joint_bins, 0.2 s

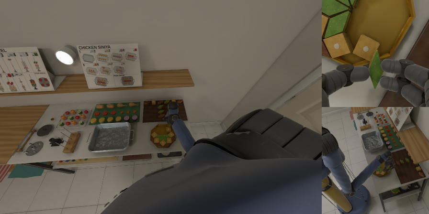R joints -10 8 3 119 24 -112 -20, 508 -355 69, 0 0 -100, 100 -8 0, 16, tips 0 -20 158, 15 18 159, -15 18 160. Torso joints 930. Base. Head -29 52. Camera 119 -42 950, 54 -30 -78, -48 -88 0

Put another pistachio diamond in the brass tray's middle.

122 129 119 134 127 129 139 2 128 128 128 128 128 128 128 128 128 128 128 128 128 128 128
